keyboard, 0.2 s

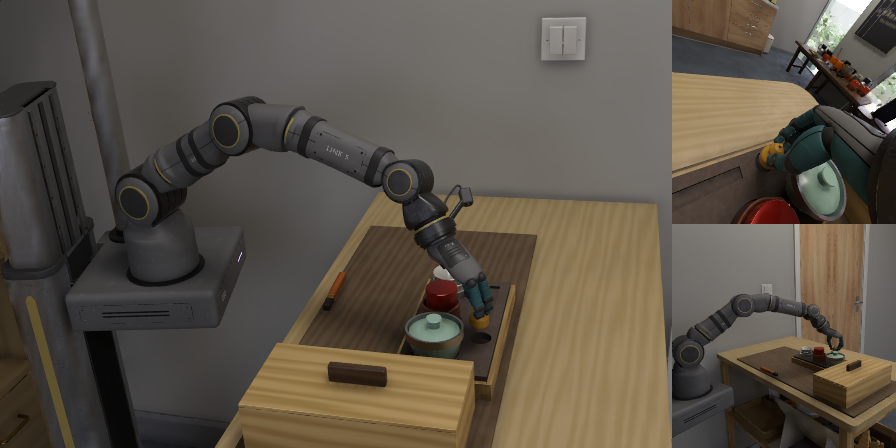R 158 668 1103, 25 96 9, 31 1 -95, 13, tips 13 23 105, 17 50 105, 3 47 105. Base. Camera 767, -4 42 91, 100 8 0

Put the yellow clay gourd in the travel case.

> f3 x13 thumb -2 -1 0 index 0 1 1
